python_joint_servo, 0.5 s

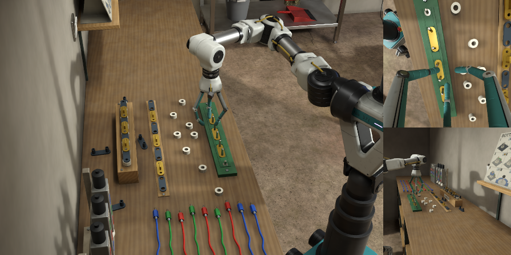R joints 81 112 -67 114 -81 96 -106, 292 -516 92, 0 1 -100, 35 -94 -1, 43, tips 0 -28 199, 24 14 199, -24 14 199. Torso joints 276. Base. Camera 1253 581 1185, -49 -62 -61, -78 62 0
arm.servo_j([1.415, 1.953, -1.176, 1.997, -1.420, 1.673, -1.857])
arm.gripper.move(0.043)
arm.move_thumb(0.000, -0.028, 0.199)
arm.move_index(0.024, 0.014, 0.199)
arm.move_middle(-0.024, 0.014, 0.199)
torso.move(0.276)
base.move(0.000, 0.000, 0.000)

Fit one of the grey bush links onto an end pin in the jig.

arm.servo_j([1.353, 1.884, -1.105, 1.930, -1.434, 1.687, -0.803])
arm.move_thumb(0.000, -0.027, 0.200)
